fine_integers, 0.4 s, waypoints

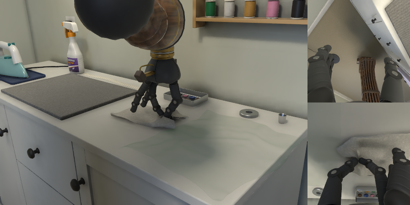R 533 -468 26, 0 0 -100, 61 79 0, 0, tips 0 -11 145, 23 85 142, 0 7 147, -23 86 142. L 700 236 229, 0 0 -100, 0 -100 0, 126, tips 0 76 145, 23 -74 147, 0 -74 147, -23 -74 147. Camera -186 -430 314, 94 -2 -34, -3 -100 -4
53334,-46844,2569,10067,29745,-9,0,0,-1062,14528,2303,8547,14170,0,673,14719,-2303,8613,14174,70027,23586,22924,-31408,19,35,12610,0,7575,14485,2303,-7410,14652,0,-7410,14652,-2303,-7410,14652

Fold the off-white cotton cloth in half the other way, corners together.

55781,-43804,5142,10126,29749,25,0,0,-370,14238,2303,7931,14414,0,-438,14235,-2303,8096,14397,69887,23699,22966,-31410,-19,10,12610,0,7576,14485,2303,-7410,14652,0,-7410,14652,-2303,-7410,14652
